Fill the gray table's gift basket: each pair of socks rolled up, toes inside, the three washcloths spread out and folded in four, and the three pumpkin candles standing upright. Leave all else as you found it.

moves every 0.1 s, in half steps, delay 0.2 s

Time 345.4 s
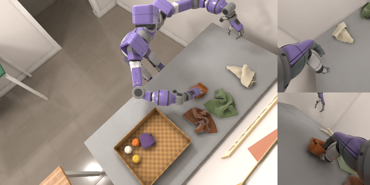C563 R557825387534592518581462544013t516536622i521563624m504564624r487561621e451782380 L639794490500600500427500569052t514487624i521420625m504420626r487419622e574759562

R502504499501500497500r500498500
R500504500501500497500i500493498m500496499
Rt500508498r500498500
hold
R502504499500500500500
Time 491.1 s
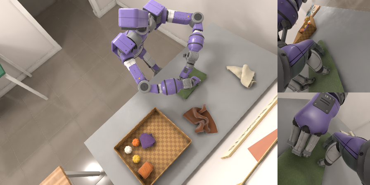C563 R553826406505600497570498571052t515514624i521580625m504580625r487580622e463775385 L539826420510598485570504571052t515487624i521420625m504420625r487420622e569760512

Rt500504500i500495500m500495500r500494500 Li500505500m500505500r500505500
Rt500504500i500495500m500495500r500494500 Lt500496500m500505500r500505500
Rt500505500i500495500m500495500r500494500 Lt500496500i500504500m500505500r500505500
Ri500495500m500495500r500494500 L500504500t500496500i500504500m500505500r500505500
R500506500t500506500i500495500m500495500r500494500 Lt500496500i500504500m500505500r500505500
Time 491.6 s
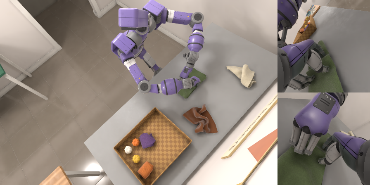C563 R553826406505600497570498571039t515519625i521573625m504573625r487571622e463775385 L539827420510598485570504571040t515482624i521426625m504428625r487428622e568760512

Rt500506500i500494500m500495500r500494500 Lt501496500i500504500m500505500r500505500
R500504500t500506500i500494500m500495500r500494500 Lt501496500i500504500m500505500r500505500
Rt501506500i500494500m500495500r500494500 Lt501495500i500504500m500505500r500505500
Rt501507500i500494500m500495500r500494500 L500504500i500504500m500505500r500505500
Rt500507500i500493500m500495500r500494500 Lt500495500i500504500m500505500r500506500
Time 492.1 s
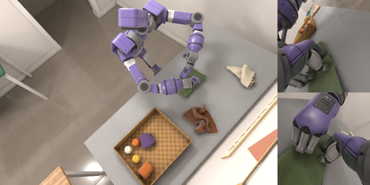C563 R553826406505600497570498571025t514525625i521566626m504565625r487561622e463775385 L539827420510598485570504571029t515477624i521432625m504435625r487436622e568761512

Rt500508499i500493499m500494499r500494500 Lt500495500i500504500m500506500r500506500
Rt500509499i500492499m500494499r500494499 Lt500495500i500504500m501506500r500506500
R499506498t500509499i500492499m500494499r500494499 Lt501494500i500505500m501506499r500506500
Rt501504499m500495500r500494500 Lt501494500i500505500m500507499r500506500
Ri500497499m500495500 Lt501493500i500505500m500507499r500506499
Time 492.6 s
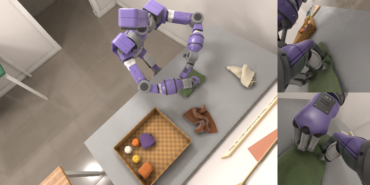C563 R553826406505600497570498571012t514531625i521559626m504558625r487552622e463775385 L539827420510598485570504571018t514473625i521437625m504442626r487445622e568761512

R499506498m500495500 Lt501497499i500506500m500507499r501506499
Rt500503499m500494499 Li501507500
R499504498m500494499 Li500508499m500503498
Rt500504499m500498499r500502500 Li500509498
R499506498t501511497i500494498m500497498 Lt502489498i500507498m500505498
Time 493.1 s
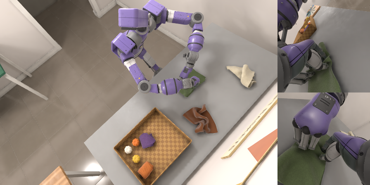C563 R553826406505600498570498571010t515531625i521557626m504553626r487547622e463775385 L539826419510598485570504571014t514473625i521442627m504446627r488451622e568760511

Rt501517495i500491497m501496497r500501500 Lt502483496i499509496m501507497
Rt502521493i499488496m501494497 L501504502t503477493i499511495m501508496
Lt504479494m501508496
hold
L502506499
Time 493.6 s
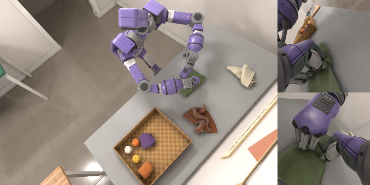C563 R553826406505600497570498571004t516535624i520555625m504553625r487548622e463775385 L539826420510598485570504571007t512468624i521446625m504447626r488452622e568760512

hold
Lm501509496
L501504502
hold
Lt504482495
Li499511496
R499504498
R499500498 L502500499
R499494496 L502494499t505482494
R501486497 L502484499
R499476498m500493497 L501474502m500509496
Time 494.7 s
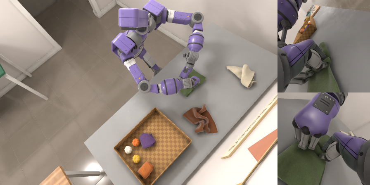C563 R553826406505600497570498571004t516535624i520554625m504553626r487548622e463775385 L539826420510598485570504571006t512468624i521446626m505447627r488452622e568760512

R500464500 L501466502
R499458498 L500460500
R502458499 L499458498t505482495
R502458499 L500458500
R502454499497498499500 L502454499i499511496e503472503
